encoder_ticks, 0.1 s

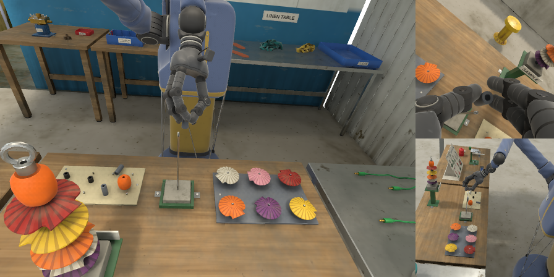R joints 129 23 -110 113 -71 -13 -127, 838 -19 336, 70 0 -72, 41 -82 40, 8, tips 0 -16 177, 15 13 177, -15 16 179. Torso joints 565. Base. Camera 1361 -14 655, -80 8 -60, 4 100 9
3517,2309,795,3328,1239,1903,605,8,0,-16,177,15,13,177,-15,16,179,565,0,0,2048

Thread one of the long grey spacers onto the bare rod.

3516,2330,798,3344,1243,1907,605,0,0,-13,176,15,13,177,-15,11,177,565,0,0,2048
